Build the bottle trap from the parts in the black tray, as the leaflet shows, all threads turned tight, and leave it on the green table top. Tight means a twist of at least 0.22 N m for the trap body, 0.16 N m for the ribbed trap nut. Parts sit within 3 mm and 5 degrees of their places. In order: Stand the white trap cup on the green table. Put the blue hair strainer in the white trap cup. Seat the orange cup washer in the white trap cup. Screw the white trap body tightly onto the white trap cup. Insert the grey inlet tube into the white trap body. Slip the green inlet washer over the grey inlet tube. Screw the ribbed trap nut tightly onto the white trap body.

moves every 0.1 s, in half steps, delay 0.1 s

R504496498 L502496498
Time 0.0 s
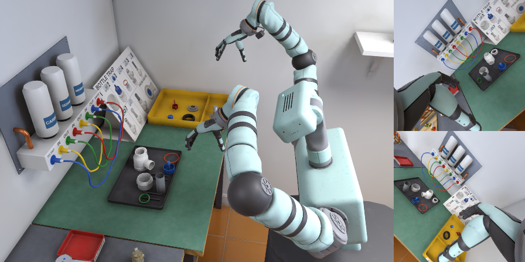C537 R529651557500600500401500515080t513490603i518589604m503590605e603658569 L505673454500600500599500485081t513510603i518411604m503410605e527641376

R506490496e508488496 L504488498e506490500
R508472496500500502500e523462487 L508472496500500502500e524464497
R512454495e537434478 L510456495e534442496
R514444495e538418472 L510446495e532436498
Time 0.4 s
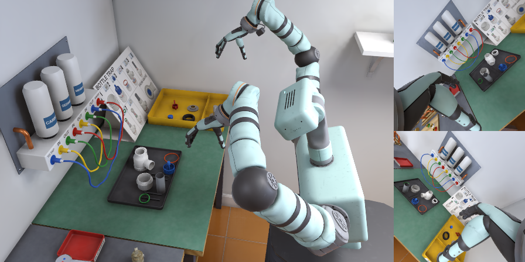C537 R530645557500600500401500515080t513490603i518589604m503590605e608650566 L506668454499600500599501485081t513510603i518411604m503410605e532634376

R508442498e532414468 L506444496e528440500
R498454498e523424475 L500454498e520448501
R492462498e517432481 L494462500e514452503
R492466500e515436485 L492468500e512454501
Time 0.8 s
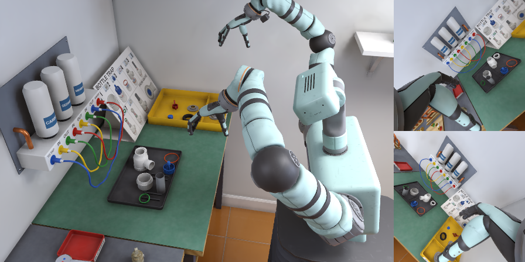C537 R531634557500600500401500515080t513490603i518589604m503590605e614632560 L506657454500600500599500485081t513510603i518411604m503410605e538621376

R496476498500500500500e514446491 L496476498e510460499
R498490498e506470494 L498490496e502480500
R500498498 L500500496e498498500
L498502498500500498500
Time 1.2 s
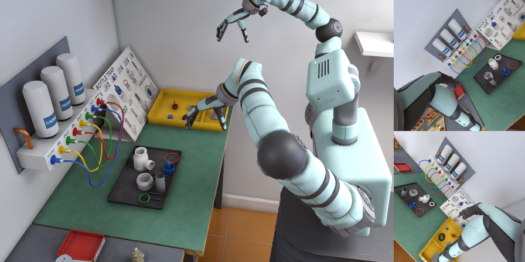C537 R530632557500600500401500515080t513490603i518589604m503590605e616625559 L505655454500600500599500485081t513510603i518411604m503410605e539615376

hold
R502494496
B501500501
B508504505
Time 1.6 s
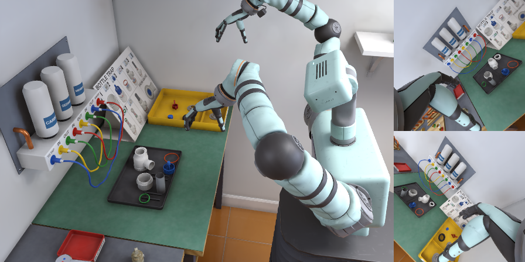C537 R529632557500600500401500515080t513490603i518589604m503590605e616625559 L505655454500600500599500485081t513510603i518411604m503410605e539615376

B520509511
L492500492502500500500 B528513516
B526512515
B515507508
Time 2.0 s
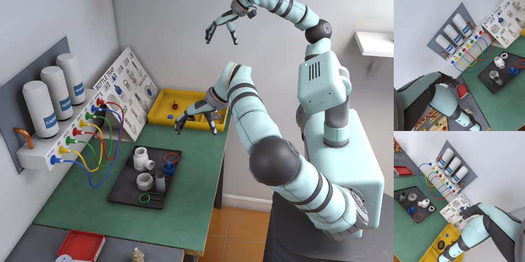C537 R513633549501600500401501511080t513490603i518589604m503590605e600625555 L493655446501600500599500489081t513510603i518411604m503410605e531616369

hold
hold
hold
hold
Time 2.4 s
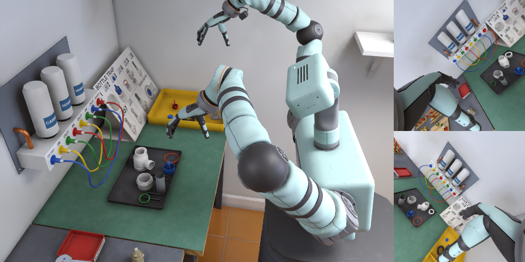C537 R515631550499600500401499511080t513490603i518589604m503590605e600625555 L495654446499600500599501489081t513510603i518411604m503410605e531615369

hold
hold
hold
hold
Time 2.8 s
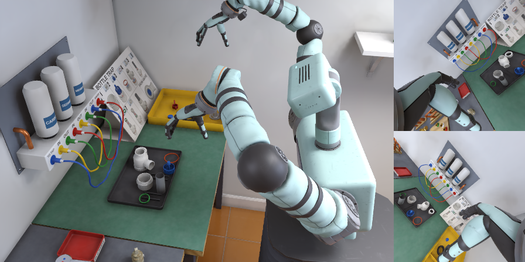C537 R511632549501600500401501511080t513490603i518589604m503590605e599625555 L491655445501600500599499490081t513510603i518411604m503410605e530616369

L514492501
L506496500
R498498498
R494498500504498504500
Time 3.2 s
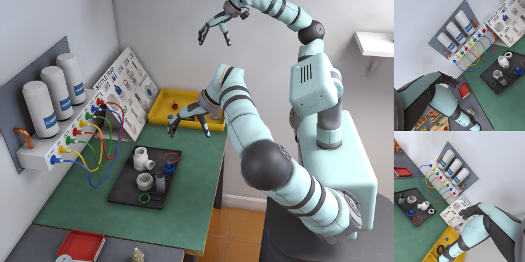C537 R513632549500600500401500511080t513490603i518589604m503590605e599625555 L493655446500600500599500490081t513510603i518411604m503410605e530615369

R492496506510496507500
R493492514515494511500e504504502
R491488521519490517500e508504504
R487486523525486521500e508508508
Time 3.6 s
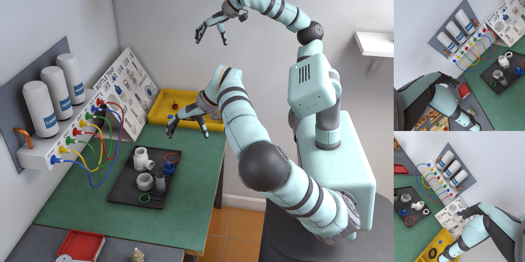C537 R510631553491599510401491505080t513490603i518589604m503590605e600626556 L493655445500600500599500490081t513510603i518411604m503410605e531615369

R479484527533484524500e507512512
R474480530542482528500e507516514
R472472530550478529500e507518516
R472464530558476533500e507522518
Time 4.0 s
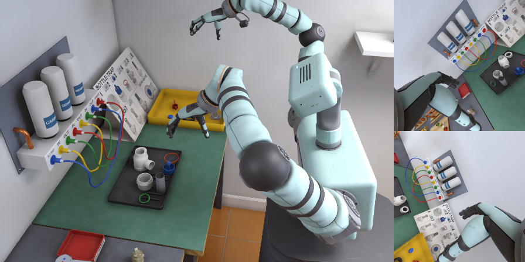C537 R503627561469588536405473485080t513490603i518589604m503590605e602630559 L493655445500600500599500490081t513510603i518411604m503410605e530615369

R469454526568474536500e505524520
R469448520576474538500e501528520
R469444514582474537500e497530522
R468442506586476537500e491534525
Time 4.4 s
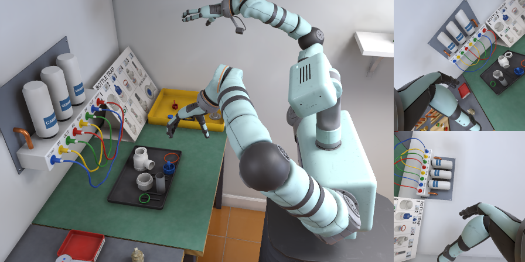C537 R495615567439545565421467448080t513490603i518589604m503590605e603636564 L493655445500600500599500490081t513510603i518411604m503410605e530616369

R470444498588480539500e485534527
R469452490590484539500e475538527
R467462482590486535500e466542528
R462476474588488533500e455544527
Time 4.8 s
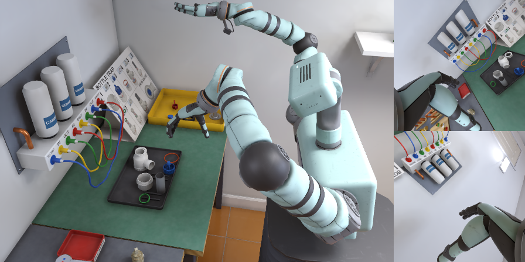C537 R487603566426480564436492424080t513490603i518589604m503590605e599643569 L493655445500600500599500490081t513510603i518411604m503410605e530615369

R458492460590490531500
R453510441592488529500
R451524417594486527500
R454542394598482527500
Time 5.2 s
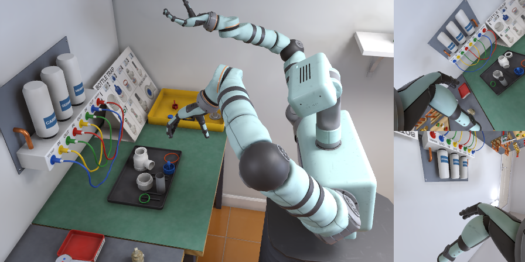C537 R476604552431431524441533426080t513490603i518589604m503590605e587652573 L493655446500600500599500490081t513510603i518411604m503410605e531615369

R457560374602478524500
R462580362606476524500e430522496
R472600357608472524500
R478620359607468522500
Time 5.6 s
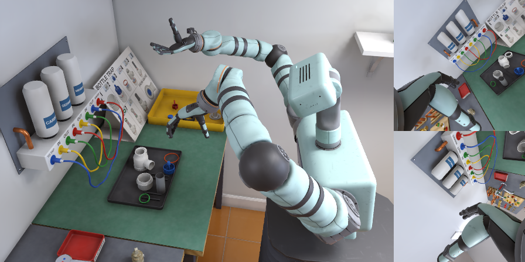C537 R468622521448428453442570457080t513490603i518589604m503590605e572657573 L493655445500600500599500490081t513510603i518411604m503410605e531615369

R487630369607464522500
R493640382607462520500
R499644404605464520500
R502642426603464520500
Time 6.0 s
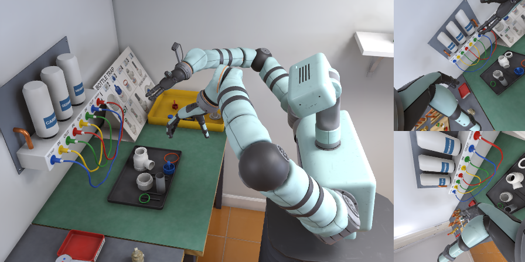C537 R467655493477483404435576502080t513490603i518589604m503590605e558657568 L493655445500600500599500490081t513510603i518411604m503410605e531615369

R503634450599464519500
R502622472597464517500
R498608492593468515500
R494590506587472515500e454488463
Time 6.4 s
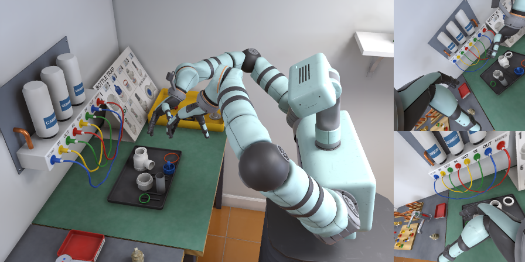C537 R467685487501552414422554531080t513490603i518589604m503590605e547653560 L493655445500600500599500490081t513510603i518411604m503410605e531615369

R491570519581474514500
R487552525575476512500
R485536527567480512500e470484466
R485522527559484513500e474488469
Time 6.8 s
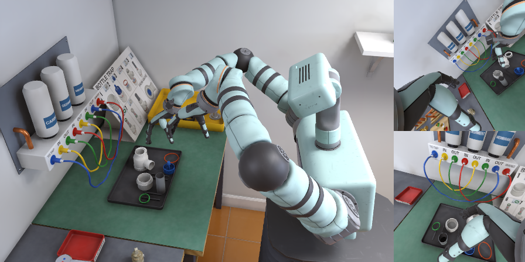C537 R465700493507590457411525538080t513490603i518589604m503590605e540650553 L493655445500600500599500490081t513510603i518411604m503410605e531615369

R485510527553488511500e478490473
R487502523545490510500
R491500517537492508500
R493496514528494506500
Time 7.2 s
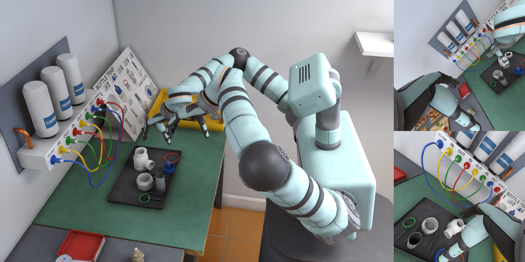C537 R461702500503600490407506536080t513490603i518589604m503590605e536647547 L493655445500600500599500490081t513510603i518411604m503410605e531615369

R495496510518496505500
R498496504510498503500
hold
hold
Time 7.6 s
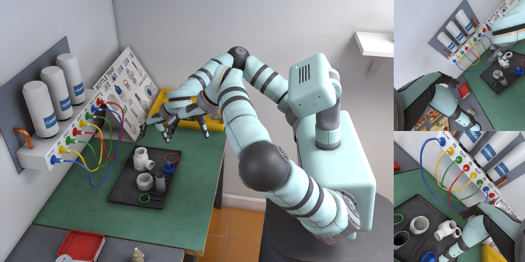C537 R460702502500600500406500534080t513490603i518589604m503590605e536645546 L493655445500600500599500490081t513510603i518411604m503410605e531615369

hold
hold
R502496498
R504494498
R504494498
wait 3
L506504504502504496500
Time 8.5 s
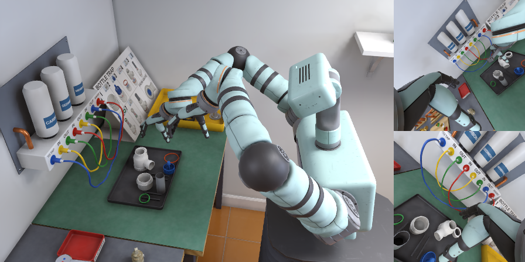C537 R460702502500600500406500534080t513490603i518589604m503590605e536645546 L493655445500600500599500490081t513510603i518411604m503410605e531615369

L513514511504508492500
L517526519507514488500e488510501
L526536529511520481500e488512499
L534542536517526477500e482518499
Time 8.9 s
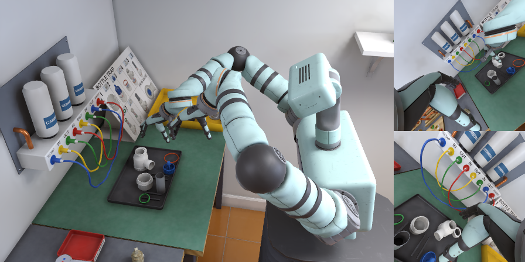C537 R460702502500600500406500534080t513490603i518589604m503590605e536645546 L496660449508600504598493481081t513510603i518411604m503410605e529617369

L543546544521530473500e476524497
L551546549526532470500e474528495
L557544553534536470500e472534494
L561536555540536470500e469538492
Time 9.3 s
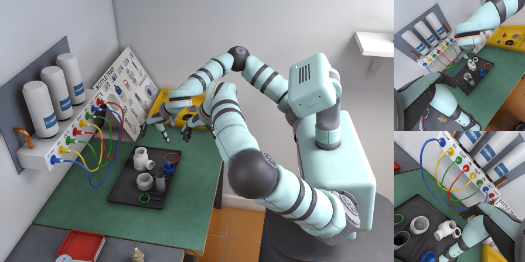C537 R460702502500600500406500534080t513490603i518589604m503590605e536645546 L506670460530594516588479457081t513510603i518411604m503410605e524622368

L563526557548534469500e467542492
L561514557554532471500e467544492
L555500551561524475500e467550492
L545488546567514476500e469552488
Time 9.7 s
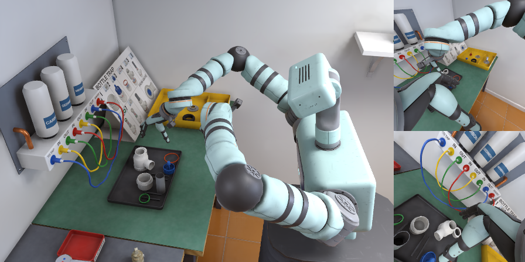C537 R460702502500600500406500534080t513490603i518589604m503590605e536645546 L520675473555575536569483429081t513510603i518411604m503410605e518631367

L528480538569504480500e467560486
L508474528567492482500e467566488
L491474517565480486500e471564488
L472478504559468489500e475564487
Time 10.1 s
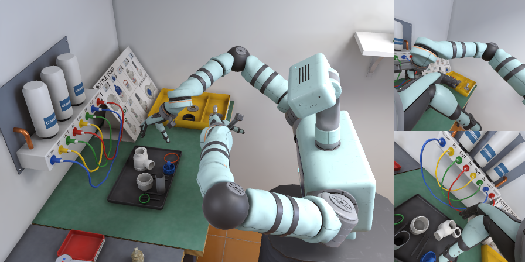C537 R460702502500600500406500534080t513490603i518589604m503590605e536645546 L524669482563540566568511428081t513510603i518411604m503410605e512642364

Re496504498 L453488491551456489500e477566485
L443500477541448488500e481566483
L436514466529440488500e485560489
L431532454517438487500e489558489
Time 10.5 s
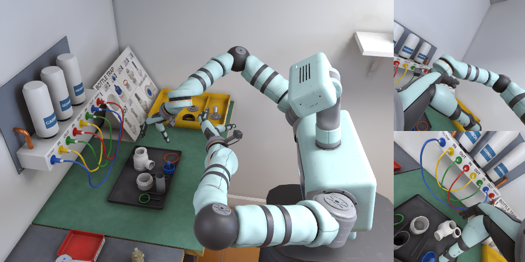C537 R460702502500600500406500534080t513490603i518589604m503590605e536646546 L512668480537509593589525462081t513510603i518411604m503410605e508654361

L435546446507438486500e491556488
L443558439499440484500e493552488
L452566435491444482500e497548490
L464570434485448481500e497542488
